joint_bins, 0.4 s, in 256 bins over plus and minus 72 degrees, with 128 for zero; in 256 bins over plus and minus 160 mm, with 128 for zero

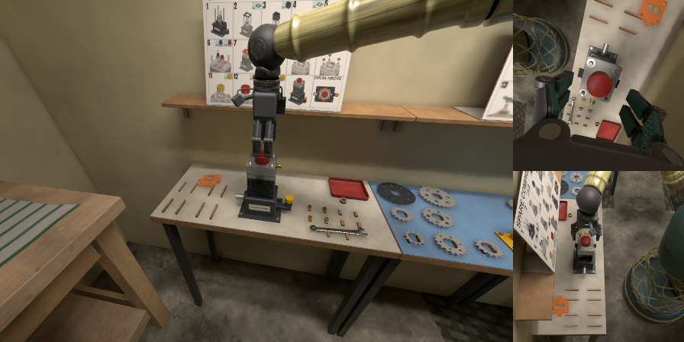R joints 144 24 56 104 -44 -76 157, 636 -10 255, 0 0 -100, 99 -14 0, 88. Torso joints 443. Camera 138 3 509, 82 2 -57, 2 -100 0

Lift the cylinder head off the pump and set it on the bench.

127 126 128 128 128 129 130 200 129
